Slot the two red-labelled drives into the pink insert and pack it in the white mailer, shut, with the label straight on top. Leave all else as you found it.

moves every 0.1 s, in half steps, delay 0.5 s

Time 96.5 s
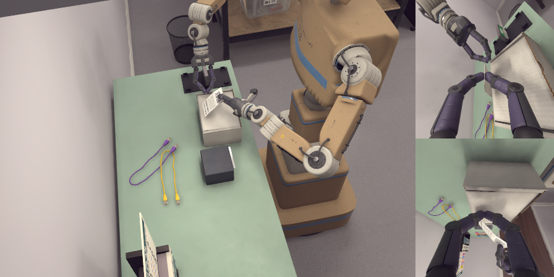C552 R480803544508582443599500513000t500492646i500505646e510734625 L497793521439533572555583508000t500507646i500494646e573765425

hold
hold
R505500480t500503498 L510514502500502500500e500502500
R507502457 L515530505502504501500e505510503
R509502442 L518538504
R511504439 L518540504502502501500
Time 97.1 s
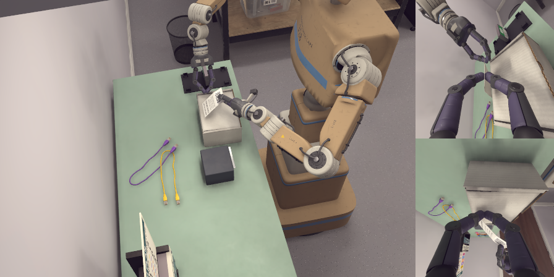C552 R480803544508582443599500513000t500492646i500505647e510734625 L497793521439533572555583508000t500507646i500493646e574765425

R510512445502500501500t500503499i500496498 L516536503
R508518455 L514532504
R505522469t500502499 L507518503
R506522483 L504506502
R505518494
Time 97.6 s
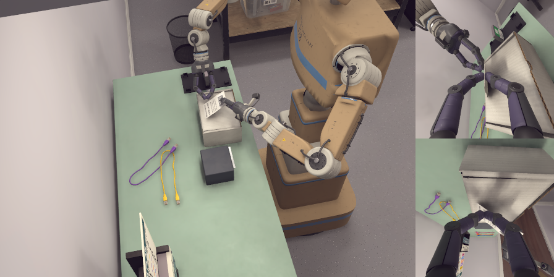C552 R481805533508582443599500513000t500492646i500505647e510735615 L500801521441532574555583508000t500507646i500493646e576768426

R504512500
R503506503t500504498i500494497
Rt500507497i500489494
R503504503t500508497i500487494 Lt500496498i500505498
Lt500497499i500504499
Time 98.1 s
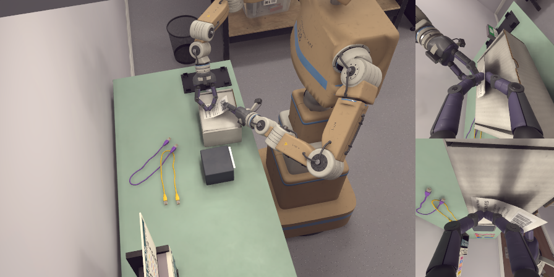C552 R482810525508582443599500514000t500492646i500505646e511738606 L501806521441532574555583508000t500507646i500493646e578771427

hold
Rt500508497i500486494
hold
hold
Lt500498499i500502499
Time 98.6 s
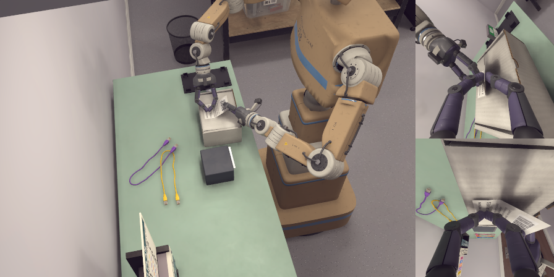C552 R482811524507582443599500513000t500493645i500505646e511738606 L501805521441532574555583508000t500507646i500493646e578771427

Lt500500499i500501500
Lt500502500i500498500
Lt500504500i500495500
Lt500508500i500491500
Lt500509500i500493500
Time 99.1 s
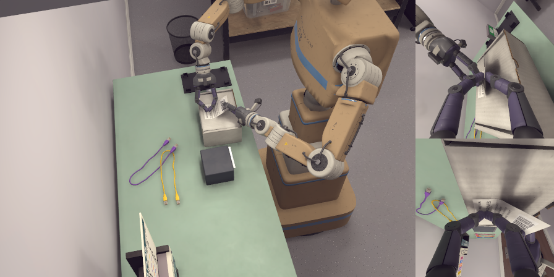C552 R482811524507582443599500513000t500493645i500504646e511738606 L501805521441532574555583508000t500507646i500493647e578771427

Lt500507500i500496500
Lt500504500
hold
hold
L504496502
